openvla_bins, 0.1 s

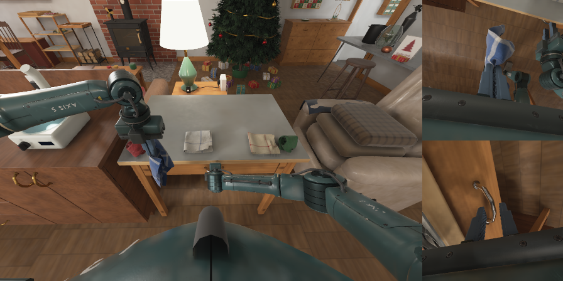R 19 157 741, 0 8 100, 3 100 -8, 24. L -188 33 486, 0 71 70, 100 -1 1, 3. Base. Head 0 45. Camera 1319, 0 -71 -71

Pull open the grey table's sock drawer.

128 128 131 128 128 128 55 128 128 128 128 128 128 8 128 128 128 128 128
